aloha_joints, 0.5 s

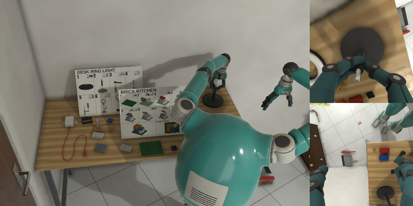R joints 112 66 -75 109 114 -95 -58, 397 -158 326, 0 -1 -100, -59 81 -1, 126, tips 0 -75 146, 12 74 147, -12 74 147. L joints 99 28 -115 24 128 -80 111, 638 237 113, -3 5 -100, 17 -98 -6, 3, tips 0 10 145, 12 -4 145, -12 -15 147. Torso joints 482. Base. Camera -1008 -128 1416, 67 33 -67, 47 -88 3
[1.724, 0.483, -2.016, 0.419, 2.232, -1.389, 1.938, 0.02, 0.000, 0.010, 0.145, 0.012, -0.004, 0.145, -0.012, -0.015, 0.147, 1.951, 1.148, -1.310, 1.905, 1.988, -1.664, -1.004, 1.00, 0.000, -0.075, 0.146, 0.012, 0.074, 0.147, -0.012, 0.074, 0.147, 0.482, 0.000, 0.000, 0.000]

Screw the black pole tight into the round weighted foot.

[1.745, 0.596, -1.949, 0.659, 2.124, -1.286, 1.302, 0.00, 0.000, -0.012, 0.133, 0.012, -0.002, 0.144, -0.012, 0.014, 0.130, 1.949, 1.146, -1.312, 1.901, 1.987, -1.663, -1.005, 1.00, 0.000, -0.075, 0.146, 0.012, 0.074, 0.147, -0.012, 0.074, 0.147, 0.482, 0.000, 0.000, 0.000]
